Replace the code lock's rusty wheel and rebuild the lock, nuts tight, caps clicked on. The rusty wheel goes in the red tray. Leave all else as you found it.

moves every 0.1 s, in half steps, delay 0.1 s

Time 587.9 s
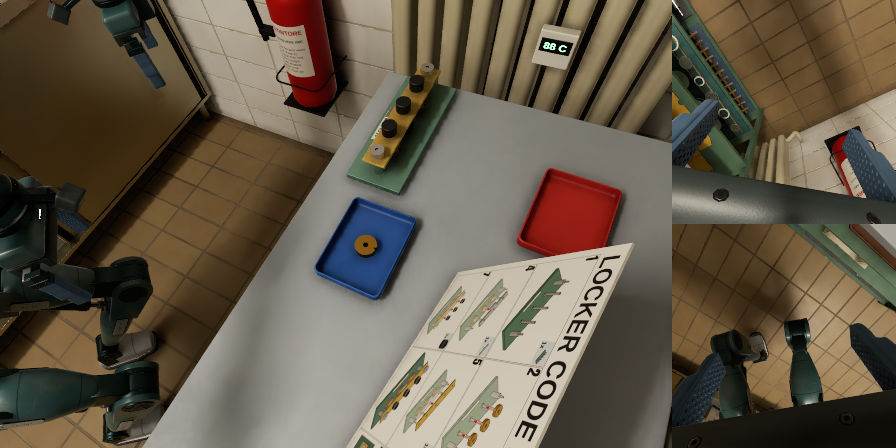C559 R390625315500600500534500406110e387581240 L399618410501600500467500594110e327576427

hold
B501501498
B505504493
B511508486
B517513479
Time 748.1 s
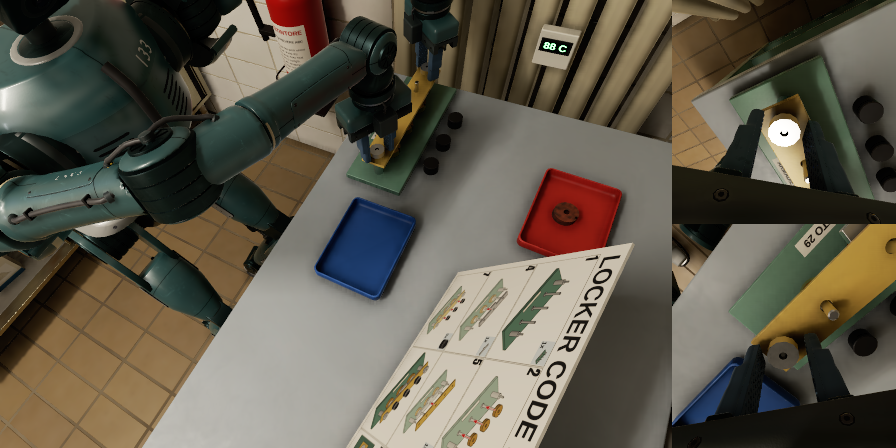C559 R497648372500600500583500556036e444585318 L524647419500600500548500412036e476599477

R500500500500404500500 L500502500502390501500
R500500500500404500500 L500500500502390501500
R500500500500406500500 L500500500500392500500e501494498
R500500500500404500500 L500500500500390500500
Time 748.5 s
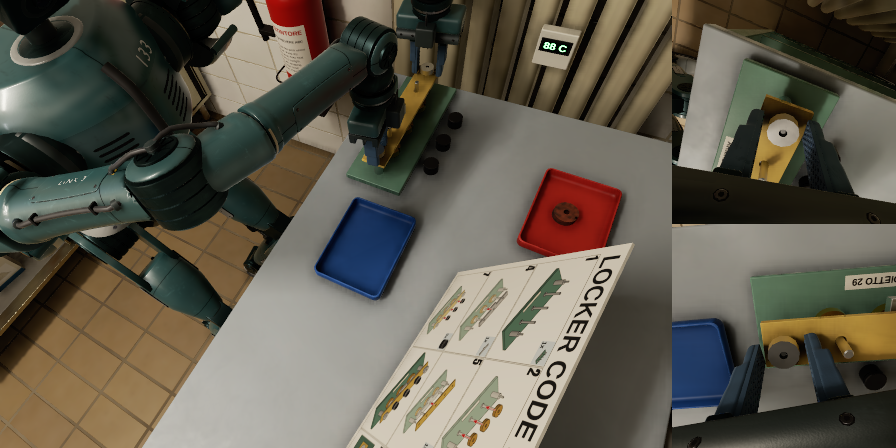C559 R497648372500600500525500597036e444587318 L524647419500600500597500475036e476599477

R500502500500404500500 L500498500500390500500
R500500500500404500500 L500500500502390501500
R500500500500404500500 L500502500502390501500
R500500500501404498500 L500500500500390500500e501494498
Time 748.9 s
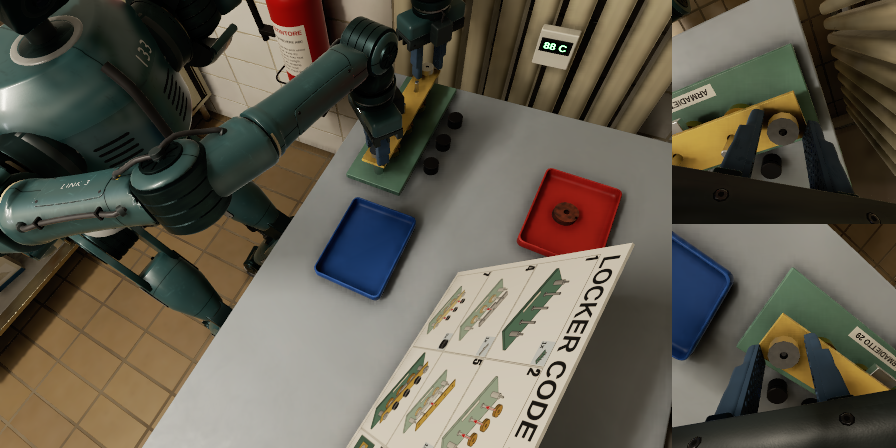C559 R496648372499600500455500589036e444589317 L524647419500600500584500554036e476599477

R500500500500404500500 L500500500500390500500
R500500500500404500500 L498498499500390500500
R500500500500404500500 L500500500502390501500
R500500500500406500500 L500500500502390501500
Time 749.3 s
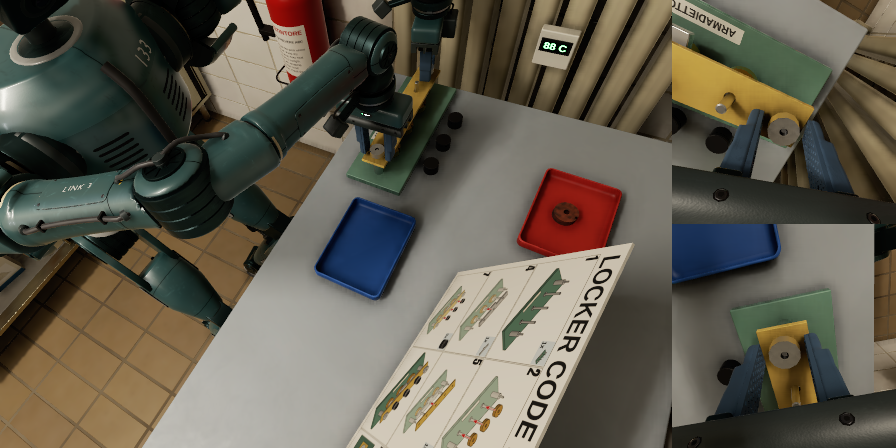C559 R497648372500600500404500529036e445591317 L524647419500600500507500600036e476598477

R500500500500404500500 L500500500500390500500
R500500500500404500500 L499500502500390500500e497494501
R500500500500404500500 L500500500500390500500
R500500500500404500500 L500500500500390500500
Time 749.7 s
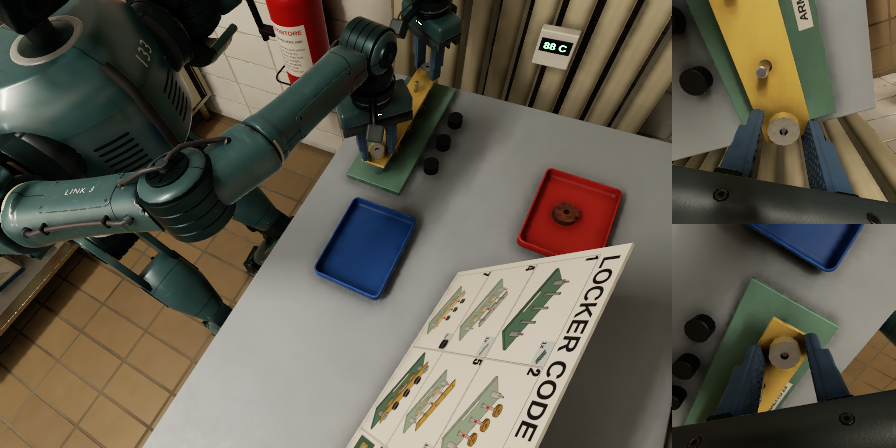C559 R497648372500600500405500467036e445592316 L524647420500600500439500579036e476598477

R500500500500404500500 L500502500502390501500
R500500500500404500500 L500500500502390501500
R500500500500404500500 L500500500500390500500e501494498
R500500500500410500500 L500500500500398500500
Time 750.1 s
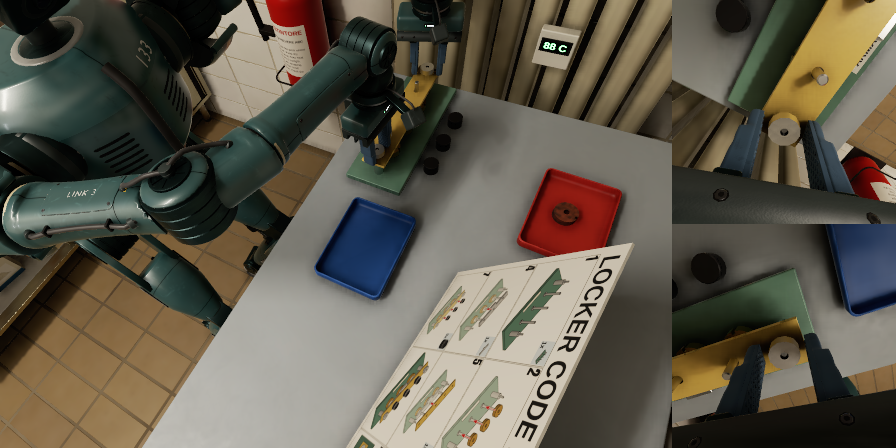C559 R497648372500600500458500409036e445594316 L524647419500600500400500499036e476598477

R500500500500444500500 L500500500500436500500
L500500500500478500500
R500500500500498500500
hold
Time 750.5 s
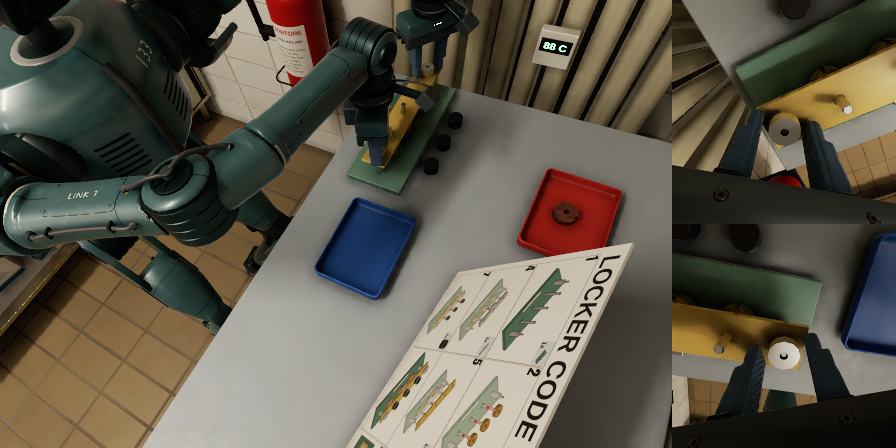C559 R497648372500600500491500400036e445594316 L524647419500600500408500461036e476598477

R500500500500500500464 L500500500500500500464
hold
hold
hold
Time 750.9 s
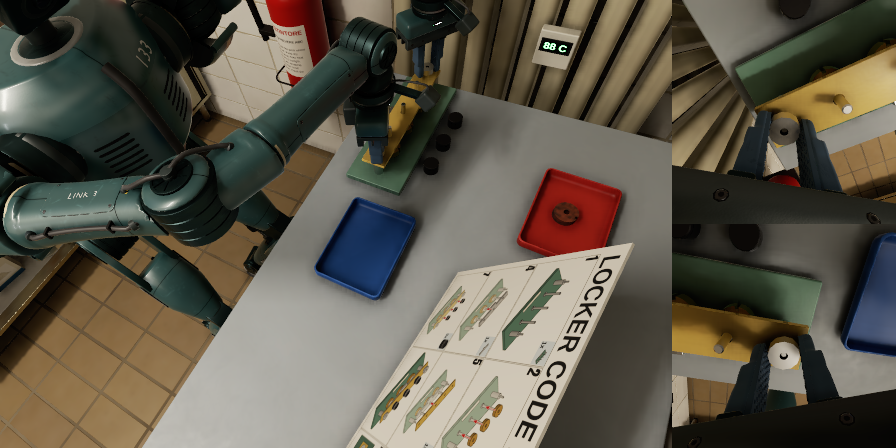C559 R496648372500600500491500400025e445594316 L524647419500600500408500461023e476598478

hold
hold
R500500500498506499500 L500500500500508500500
R500500500498536499500 L500500500500544500500
R500500500500568500500 L500500500500582500500
